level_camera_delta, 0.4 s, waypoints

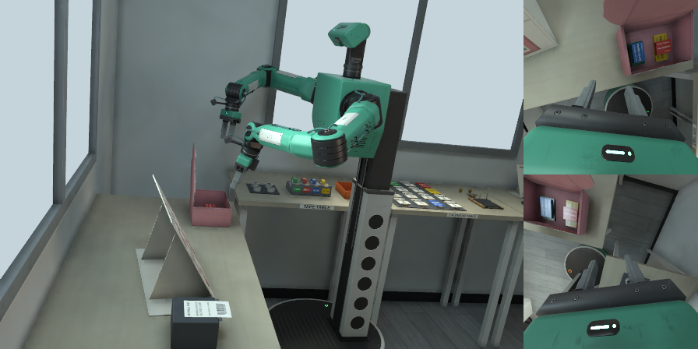R -107 452 2248, -9 99 -12, -55 5 84, 52. L -33 526 1797, -27 95 13, 23 -7 97, 55. Base. Camera 737, 3 26 97, 99 -12 0

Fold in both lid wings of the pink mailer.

R391529392491465512503 L394476486507534526500 B500500500
